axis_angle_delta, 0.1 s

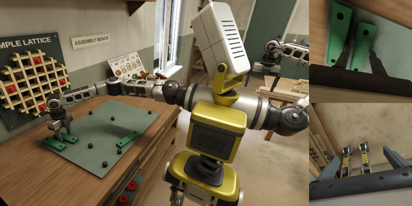R 378 -142 295, 0 0 -100, 0 -100 0, 110. L -212 703 35, 1 0 -100, 99 11 1, 48. Base. Camera -597 -15 632, 78 39 -49, 47 -88 3

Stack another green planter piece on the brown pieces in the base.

right position: 0.0 0.0 0.0
left position: 0.0 0.0 -0.8; rotation: 0.33 0.93 -0.16 0.2
base: 0.0 0.0 0.0
